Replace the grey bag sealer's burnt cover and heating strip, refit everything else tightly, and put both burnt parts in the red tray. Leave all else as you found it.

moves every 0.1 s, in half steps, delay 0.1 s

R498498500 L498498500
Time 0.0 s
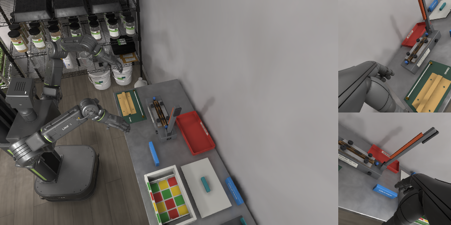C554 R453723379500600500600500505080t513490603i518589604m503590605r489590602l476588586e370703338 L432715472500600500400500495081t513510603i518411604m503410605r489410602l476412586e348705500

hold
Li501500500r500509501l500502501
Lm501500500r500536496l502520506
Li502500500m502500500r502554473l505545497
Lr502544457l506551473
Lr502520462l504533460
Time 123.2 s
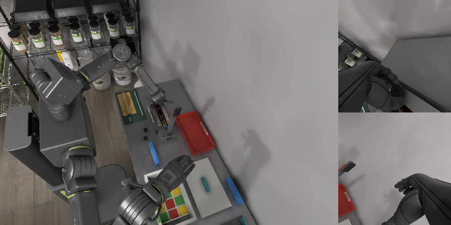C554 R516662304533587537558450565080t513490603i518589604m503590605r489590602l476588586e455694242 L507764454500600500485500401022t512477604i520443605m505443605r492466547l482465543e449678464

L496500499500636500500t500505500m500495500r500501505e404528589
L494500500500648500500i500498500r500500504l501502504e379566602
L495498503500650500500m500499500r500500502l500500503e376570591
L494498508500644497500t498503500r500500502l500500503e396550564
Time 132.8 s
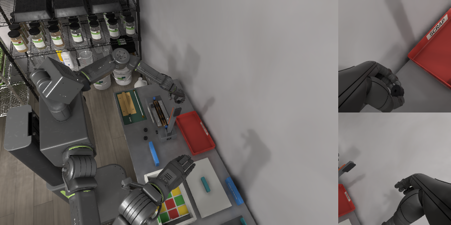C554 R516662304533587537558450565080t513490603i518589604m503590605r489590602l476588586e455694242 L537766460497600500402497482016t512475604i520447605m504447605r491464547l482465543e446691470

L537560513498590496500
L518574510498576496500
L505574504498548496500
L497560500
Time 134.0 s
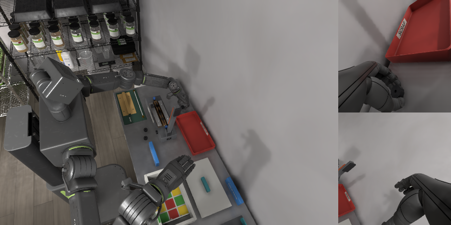C554 R517662304533587537558450565080t513490603i518589604m503590605r489590602l476588586e455694242 L543782462500600500406500534021t511478604i521445605m504444606r491464547l482465543e453715457

Lt501504500
Li499497500r500502506l500502505
Lr500501503l500500503
Ll500500503
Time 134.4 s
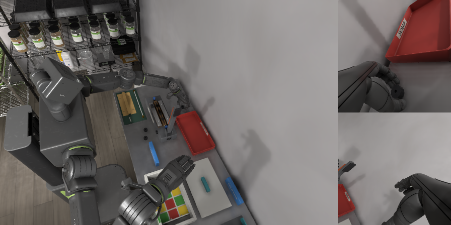C554 R516662304533587537558450565080t513490603i518589604m503590605r489590602l476588586e455694242 L543782462500600500406500534031t512482604i520439605m505439606r491466551l481467547e453715457

L496498499r500500502
hold
Ll501500501
Lr500500502
hold
Ll500501501
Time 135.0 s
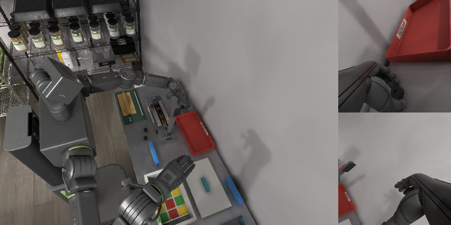C554 R516662304533587537558450565080t513490603i518589604m503590605r489590602l476588586e455694242 L543782462500600501406500534031t512482604i520439605m505439606r491466555l482466549e453715457

L494492500
L494466500
L493434499500504500500
L481408494499532502500
L461400490499562502500
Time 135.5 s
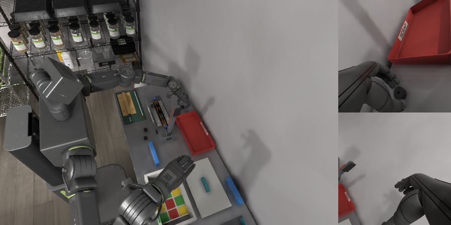C554 R517662304533587537558450565080t513490603i518589604m503590605r489590602l476588586e455694242 L543778462500600501406500534031t512482604i520439605m505439606r491466555l482467550e452712460

L428420483497588500500e469470539
L397446476498600499500e453478552
L376466471497602500500e442486556
L367474466499602502500e445490550
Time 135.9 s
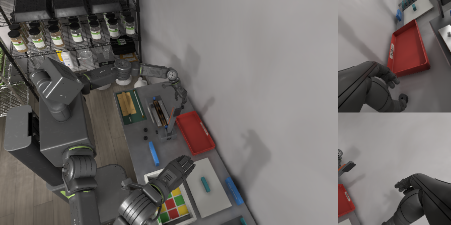C554 R517662304533587537558450565080t513490603i518589604m503590605r489590602l476588586e455694242 L534764460500600501428500569031t512482604i520439605m505439606r491466555l482467550e447706468

L365476464499602502500e448490543
L367476466499602502500e456478536
L372478468497600503500e467462527
L381478470497592503500e473452522
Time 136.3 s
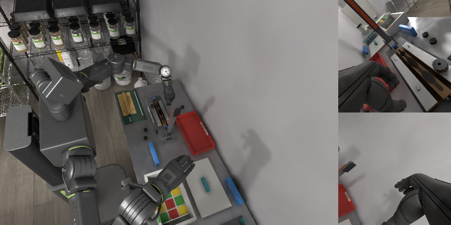C554 R516662304533587537558450565080t513490603i518589604m503590605r489590602l476588586e455694242 L512760454501600501478499598031t512482604i520439605m505439606r491466555l482467550e436704476

L399482474497578503500e486448514
L420486480497560503500e489452509
L449492489497538503500e497466503
Le503484500
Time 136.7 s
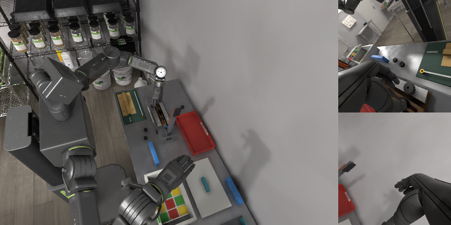C554 R516662304533587537558450565080t513490603i518589604m503590605r489590602l476588586e455694242 L495757450501600501525499597031t512482604i520439605m505439606r491466555l482467550e432695480

L491498498
hold
hold
hold
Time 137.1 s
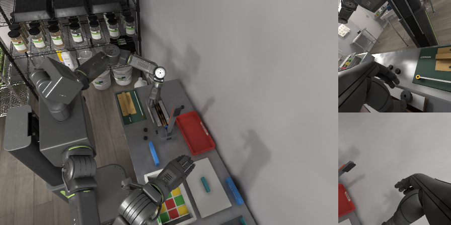C554 R517662304533587537558450565080t513490603i518589604m503590605r489590602l476588586e455694242 L492756449500600500533500595031t512482604i520439605m505439606r491466555l482467550e432693480

hold
L497500500
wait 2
L500518503e508500496
L500534506e514502493
L500544506e518504491
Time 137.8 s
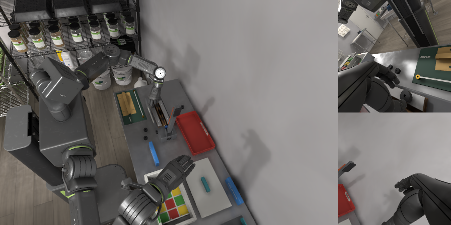C554 R516662304533587537558450565080t513490603i518589604m503590605r489590602l476588586e455694242 L492758449500600500533500595031t512482604i520439605m505439606r491466555l482467550e432693480

L499540504501500498500t500498500i500502500m500503499e508510494
L499526502t500492500i500508500m500509500
L497512500t500497500i500502500m500502500
Lt501489498i500505499m500505499r500500499l501500499
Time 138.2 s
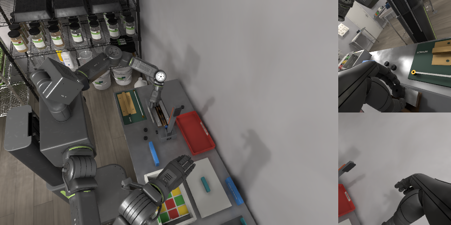C554 R517662304533587537558450565080t513490603i518589604m503590605r489590602l476588586e456694242 L492764449500600500533500595022t512478604i520443605m505444605r491466555l482467550e434694479

Lt502481493i499509497m500508496r500500497l501500498
Lt502481493m500509496
Lt502482494i499509498m500509497l501500498
Li499510498m500509497r500500498l501500498
Lt501482494r500500498
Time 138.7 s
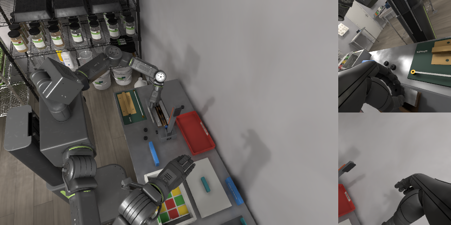C554 R516662304533587537558450565080t513490603i518589604m503590605r489590602l476588586e456694242 L492764449500600500533500595017t513475603i520445605m505445605r491466553l482467548e434695479

L497498500500472500500t502475490i498513496m499512495r500500498l500500498
L494500500500426500500t502473489i498514495m499513495r500500498l500500498e447492531
L494500500500384500500t503472488i497515495m499515494r500500498
L494500500500358500500t503471487i497515494r500499498l500499498e401472542
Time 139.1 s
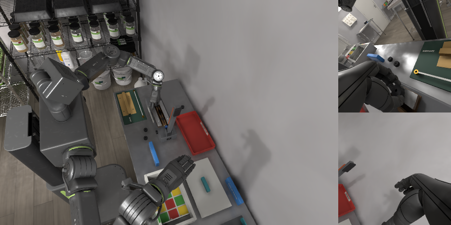C554 R517662304533587537558450565080t513490603i518589604m503590605r489590602l476588586e456694242 L492764449500600501510499599016t512474604i521446605m504446605r492467550l482467545e431694480

L496498499498358499500t505469485i497516494m500516493r500499498
L497498500498372499500t506466483i497518493m501517492e428470523
L498500499500386497500r500499499l500499499
L498498499497414497500
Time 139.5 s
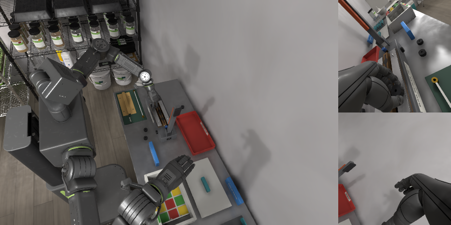C554 R516662304533587537558450565080t513490603i518589604m503590605r489590602l476588586e456694242 L492764449499600501437498577015t511474604i520446605m504446605r492466548l482466544e416689487

L498498499497448497500r500499499
hold
Lt505468484i498516493m499516492r500499499
Lt505469485i498516494m499516493l500499500
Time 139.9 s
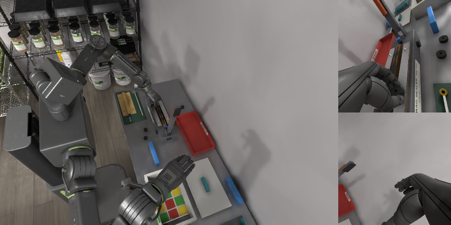C554 R516662304533587537558450565080t513490603i518589604m503590605r489590602l476588586e456694242 L492764449500600500416500555016t512475604i519446605m505446605r492465547l482465543e413684487

Li499515494m500515493
L497498500501496498500t504471487i499515495
L497500500502472501500t503473488i498513495m501513494e496500502
L495500496502448501500t503475490i497512496m500512495e488518505
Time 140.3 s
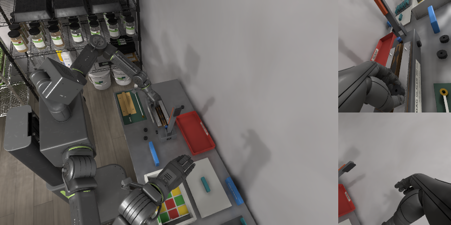C554 R516662304533587537558450565080t513490603i518589604m503590605r489590602l476588586e456694242 L492764449500600500415500553016t513475604i521446605m505446605r492464547l481465543e413684487

L497500495500426500500t503476490e478544510
L497500497501406498500t504477491i498511496m500512495e481568510
L500500500500382497500t505478491
L500500500500364497500t505479492
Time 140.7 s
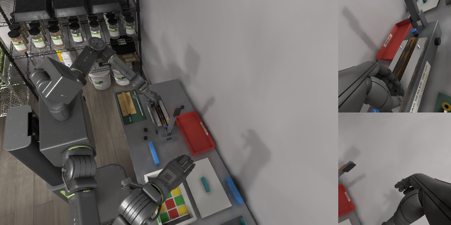C554 R516662304533587537558450565080t513490603i518589604m503590605r489590602l476588586e455694242 L492764449498600500401498514016t511474604i520446605m505445605r492464547l481465543e410689488

L500498500500352497500e580524476
Re501498498 L500500497501350498500m500512495e619486459
L501502493500350500500e657420426
L500500497503378500500t502489497i499505499m500506498e646396414
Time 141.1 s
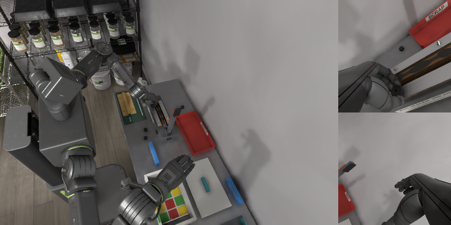C554 R516662304533587537558450565080t513490603i518589604m503590605r489590602l476588586e455694242 L492764449499600498424498436016t511474604i520446605m505445605r492464547l481465543e420694486

L499498502506422500500t501500500i500499500m500501500e597406432
Lt502501500m500501500e549446458
L496498502502490501500t502502500i500498500m500499500
L496498502500526503500t502502500i500498500m500498500e496484499
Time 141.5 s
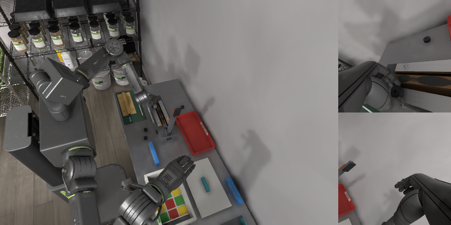C554 R517662303533587537558450565080t513490603i518589604m503590605r489590602l476588586e456694242 L492764449501600500459500409020t510476604i520445605m504443605r492464547l481465543e438680475

L496500502499572502500t501502500i500497500m500498500e453496531
L494500500499614502500t501505500i500495500m500495499r500501503l500502502e400530565
L494500500500640500500m501497499l500501502e365566579
L495500503500648500500m501498500r500501506l501502504e355584572
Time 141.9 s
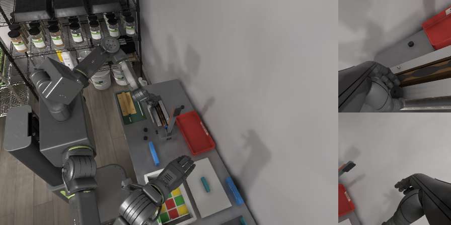C554 R517662303533587537558450565080t513490603i518589604m503590605r489590602l476588586e455694242 L492764448499600499425498433027t512480604i520442605m505439605r492465548l481466544e432679478

L495500506501652498500i500497501r500501504
L496500507500640497500t500501501r500500503l500500501
L499498504498620496500i500499500r500500502l500500501
L503496503498600496500i500501499l500500501
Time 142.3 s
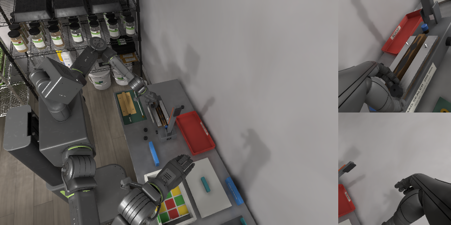C554 R516662304533587537558450565080t513490603i518589604m503590605r489590602l476588586e456694242 L491764449497600501401497512031t512482604i520438606m505440605r492466553l482467547e412688488

L503496503498590496500i500502500m500498501r500500502
L502496504500590497500l500500501
L500496503498596499500i500501500m500497501r500501501l500500501
L500498500497606500500l500500501
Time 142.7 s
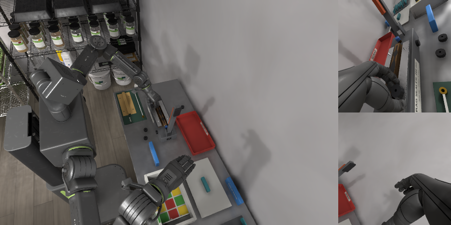C554 R516662304533587537558450565080t513490603i518589604m503590605r489590602l476588586e456694242 L492764450499600502421498561031t512483605i520439606m505439605r492466555l482467548e413685487

L498498499497622500500m500499500l501500502
L500498497496636499500m500501500e579540472
L500498497496646499500m500501499
L500498497497640500500t500495499i500503500m500504499e606514449
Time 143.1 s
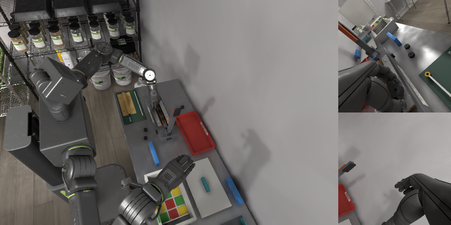C554 R516662304533587537558450565080t513490603i518589604m503590605r489590602l476588586e456694242 L492764450500600501479499598032t512483605i520439605m505438606r492467555l483467550e420694486

L498498499500598500500t500494500i500508500m500509500
Li500510500m500510500
Lt500496500i500505500m500505500
Lt500495500i500499500m500501500
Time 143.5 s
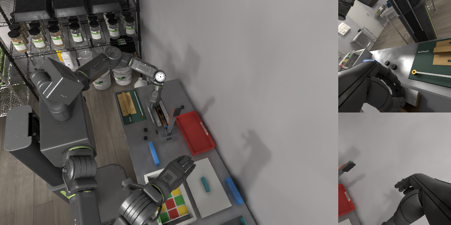C554 R517662303533587537558450565080t513490603i518589604m503590605r489590602l476588586e456694242 L492764449500600500532500595020t512478605i520445606m505446606r492467555l483467550e433696479

Lt501495499i499504499m500503499
L497500503500500500500t502487496i499509497m500508497r500500498l500500498
Lt503480493i498514496m499512495
Lt503479492i498514495m499512494r500500497l500500498
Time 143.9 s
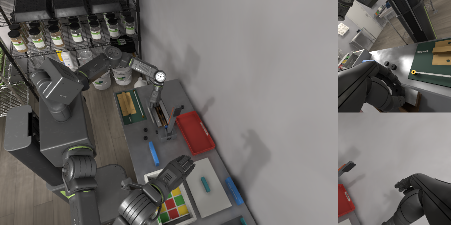C554 R517662304533587537558450565080t513490603i518589604m503590605r489590602l476588586e456694242 L492764449500600500532500595017t512475604i520445606m506446606r492467554l482467549e434696479

L496500502500470500500i498515496m499512495l500500498e480492512
L496500502500422500500t502479492r500500498
L496498502500380500500r500500498l500500498e413482544
L495498503500358500500t504479492r500500498
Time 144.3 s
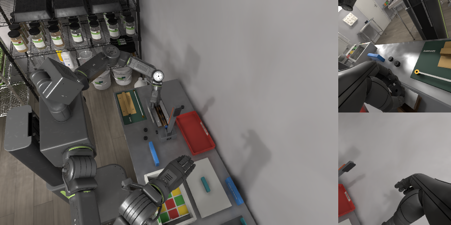C554 R517662304533587537558450565080t513490603i518589604m503590605r489590602l476588586e456694242 L492764449500600501509499600015t511475604i521446606m504448605r492467552l482467547e431695481

L496498502498360499500e409464533
L496500502500372497500r500500498l500499498
L497500500500386497500
L496500499498398499500
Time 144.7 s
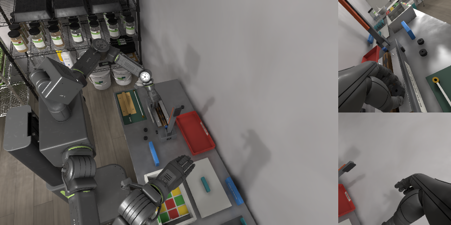C554 R516662304533587537558450565080t513490603i518589604m503590605r489590602l476588586e455694242 L492764449499600502436498577015t511475604i521446606m504448605r492467550l482466545e416690487

L494498498497410497500t505480493r500499499l500499498e488460498
L494500495497418497500e483506504
L495500496498418499500e470556514
L494500498500400500500t507480493i497512495m500510496r499499499
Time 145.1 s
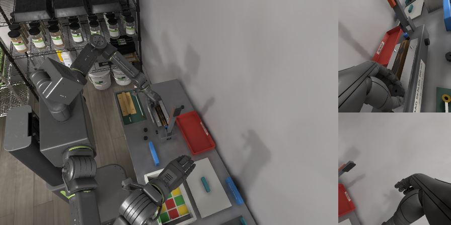C554 R517662304533587537558450565080t513490603i518589604m503590605r489590602l476588586e456694242 L492764449499600500406499535015t509475604i521447606m504448605r492466548l482465543e413683487

L496498499501376498500
L497498497501358498500t508481494
L498498496501350496500t506480493i498514495m500511495r500499499e591522473
Re502498501 L500500494500348497500e628476448
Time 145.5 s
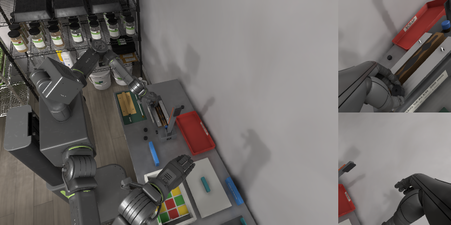C554 R516662304533587537558450565080t513490603i518589604m503590605r489590602l476588586e455694242 L492764449498600499406498466016t511475604i519446605m504448605r491465548l482465543e414692488

L501500493501354498500t504483494i499512496m500509496e652416419
L501498496503394500500t502493498i499504499m500503499e630406418
L500496497506440500500t501501500i500499500m500500501r500501501e579426441
Lt502501500i499498500m500499500e536456467
